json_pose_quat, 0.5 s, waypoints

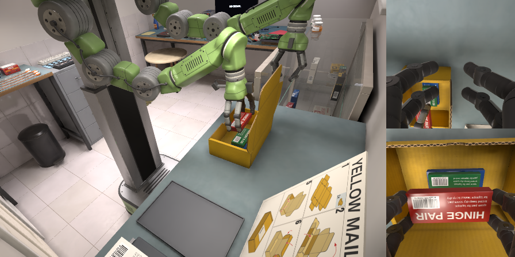R 596 -14 109, 17 -1 -99, 0 100 -1, 98, tips 19 -58 147, 18 56 147, -18 56 147, -18 -58 146. L 675 205 190, -2 -15 -99, 100 0 -2, 30, tips 18 23 147, 18 -23 147, -18 -23 147, -18 23 146. Base. Camera 818 -584 544, -48 63 -61, 83 54 -10
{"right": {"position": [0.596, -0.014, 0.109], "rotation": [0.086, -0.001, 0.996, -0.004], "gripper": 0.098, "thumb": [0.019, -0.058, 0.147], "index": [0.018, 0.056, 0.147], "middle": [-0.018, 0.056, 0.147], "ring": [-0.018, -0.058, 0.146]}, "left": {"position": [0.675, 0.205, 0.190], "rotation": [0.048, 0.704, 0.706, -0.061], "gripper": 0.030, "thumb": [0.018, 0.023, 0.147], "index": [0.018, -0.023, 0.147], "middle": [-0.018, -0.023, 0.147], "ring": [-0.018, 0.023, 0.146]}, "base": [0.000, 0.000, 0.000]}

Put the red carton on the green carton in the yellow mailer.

{"right": {"position": [0.598, -0.004, 0.102], "rotation": [0.080, -0.001, 0.997, -0.002], "gripper": 0.083, "thumb": [0.019, -0.052, 0.148], "index": [0.018, 0.043, 0.148], "middle": [-0.018, 0.043, 0.148], "ring": [-0.018, -0.041, 0.147]}, "left": {"rotation": [0.048, 0.704, 0.706, -0.062], "ring": [-0.018, 0.023, 0.147]}}
